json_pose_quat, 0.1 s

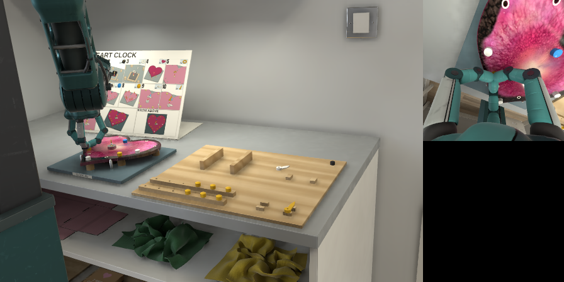R 385 362 906, 0 0 -100, 12 -99 0, 0, tips 0 -8 135, 7 4 135, -6 4 135. Base. Camera -411 -641 1314, 77 55 -32, 56 -82 -7
{"arm": {"position": [0.385, 0.362, 0.906], "rotation": [0.000, 0.998, 0.058, 0.000], "gripper": 0.000, "thumb": [0.000, -0.008, 0.135], "index": [0.007, 0.004, 0.135], "middle": [-0.006, 0.004, 0.135]}, "base": [0.000, 0.000, 0.000]}

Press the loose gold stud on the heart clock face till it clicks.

{"arm": {"position": [0.386, 0.357, 0.917], "rotation": [0.003, 0.998, 0.058, -0.002], "gripper": 0.001, "thumb": [0.000, -0.011, 0.135], "index": [0.009, 0.005, 0.135], "middle": [-0.009, 0.006, 0.135]}}
